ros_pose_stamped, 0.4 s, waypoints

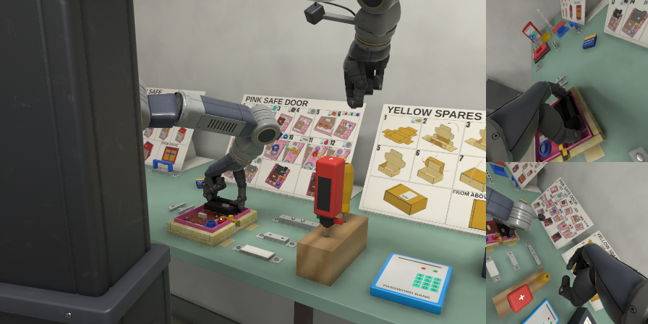R 421 -244 306, 0 0 -100, 99 17 0, 5, tips 17 33 106, 18 61 108, 6 43 74, -10 40 66, -22 39 59. L 546 50 51, 0 1 -100, -37 -93 -1, 75, tips 15 -3 124, 23 -94 125, 6 -94 125, -10 -43 55, -22 -41 51. Base. Camera -414 -250 428, 93 25 -27, 26 -97 -1
right_pose: {position: {x: 0.4209, y: -0.2437, z: 0.3060}, orientation: {x: 0.644, y: 0.765, z: 0.002, w: 0.001}}
right_gripper: {position: 0.0046}
right_thumb: {thumb_x: 0.0173, thumb_y: 0.0326, thumb_z: 0.1062}
right_index: {index_x: 0.0179, index_y: 0.0614, index_z: 0.1076}
right_middle: {middle_x: 0.0062, middle_y: 0.0432, middle_z: 0.0737}
right_ring: {ring_x: -0.0095, ring_y: 0.0402, ring_z: 0.0656}
right_little: {little_x: -0.0215, little_y: 0.0394, little_z: 0.0595}
left_pose: {position: {x: 0.5461, y: 0.0502, z: 0.0511}, orientation: {x: -0.982, y: 0.189, z: -0.001, w: 0.004}}
left_gripper: {position: 0.0753}
left_thumb: {thumb_x: 0.0146, thumb_y: -0.0034, thumb_z: 0.1241}
left_index: {index_x: 0.0231, index_y: -0.0938, index_z: 0.1252}
left_middle: {middle_x: 0.0057, middle_y: -0.0937, middle_z: 0.1248}
left_ring: {ring_x: -0.0100, ring_y: -0.0431, ring_z: 0.0555}
left_little: {little_x: -0.0219, little_y: -0.0413, little_z: 0.0508}
base: {forward: 0.0000, left: 0.0000, turn_left: 0.000}

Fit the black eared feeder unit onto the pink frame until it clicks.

right_pose: {position: {x: 0.4226, y: -0.2435, z: 0.3056}, orientation: {x: 0.644, y: 0.765, z: 0.001, w: 0.000}}
right_gripper: {position: 0.0044}
right_thumb: {thumb_x: 0.0174, thumb_y: 0.0321, thumb_z: 0.1059}
right_index: {index_x: 0.0182, index_y: 0.0618, index_z: 0.1073}
right_middle: {middle_x: 0.0061, middle_y: 0.0432, middle_z: 0.0735}
right_ring: {ring_x: -0.0096, ring_y: 0.0403, ring_z: 0.0652}
right_little: {little_x: -0.0214, little_y: 0.0394, little_z: 0.0596}
left_pose: {position: {x: 0.5435, y: 0.0512, z: 0.0333}, orientation: {x: -0.981, y: 0.192, z: 0.005, w: 0.005}}
left_gripper: {position: 0.0604}
left_thumb: {thumb_x: 0.0176, thumb_y: -0.0518, thumb_z: 0.1137}
left_index: {index_x: 0.0218, index_y: -0.0685, index_z: 0.1244}
left_middle: {middle_x: 0.0060, middle_y: -0.0703, middle_z: 0.1221}
left_ring: {ring_x: -0.0102, ring_y: -0.0434, ring_z: 0.0553}
left_little: {little_x: -0.0215, little_y: -0.0413, little_z: 0.0508}
base: {forward: 0.0001, left: 0.0001, turn_left: 0.000}
